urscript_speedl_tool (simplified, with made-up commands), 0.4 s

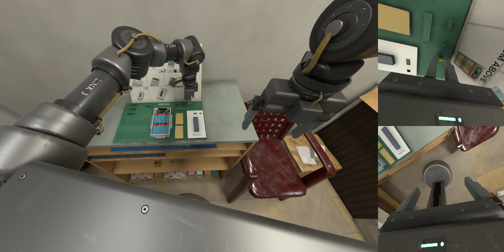R 203 259 177, 0 100 0, 98 0 -21, 110. L 1 511 543, 0 100 0, -4 0 100, 18. Base. Camera 1430, 0 81 58, 100 0 0

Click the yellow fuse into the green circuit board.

right: speedl(in_tool([0.000, 0.000, 0.000, 0.00, 0.00, 0.00]), a=5)
right: rq_move(0)
left: speedl(in_tool([0.002, 0.001, -0.007, 0.00, 0.00, 0.00]), a=5)
left: rq_move(255)
set_base([0.000, 0.000, 0.000])
